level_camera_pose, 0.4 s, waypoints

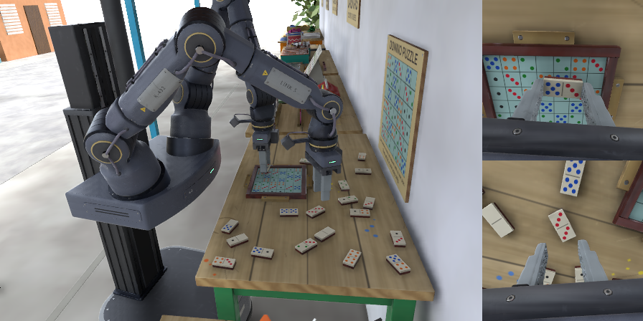R 169 452 782, -1 100 0, -20 0 98, 37. L 39 468 1000, 0 100 0, 24 0 97, 46. Base. Camera 518, -3 41 91, 100 8 0
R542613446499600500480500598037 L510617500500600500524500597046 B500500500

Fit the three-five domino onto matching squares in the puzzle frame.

R560617455500600500480500598037 L511618503500600500517500599036
